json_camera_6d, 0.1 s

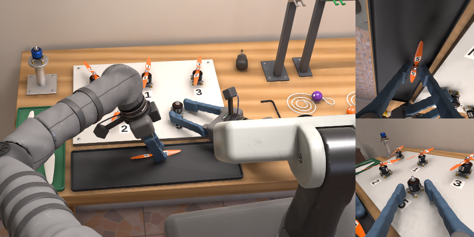R 12 -18 1513, -76 -25 60, 62 -54 57, 44. L -48 79 1429, 29 61 74, -25 -70 67, 19. Camera 1096, 4 -70 -71
{"right": {"position": [0.012, -0.018, 1.513], "rotation": [-0.179, -0.805, -0.566, 0.621, -0.539, 0.570], "gripper": 0.044}, "left": {"position": [-0.048, 0.079, 1.429], "rotation": [-0.924, 0.380, 0.050, -0.250, -0.695, 0.674], "gripper": 0.019}}

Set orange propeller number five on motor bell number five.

{"right": {"position": [0.012, -0.018, 1.513], "rotation": [-0.182, -0.805, -0.565, 0.620, -0.540, 0.570], "gripper": 0.044}, "left": {"position": [-0.048, 0.081, 1.431], "rotation": [-0.924, 0.380, 0.049, -0.250, -0.695, 0.675], "gripper": 0.000}}
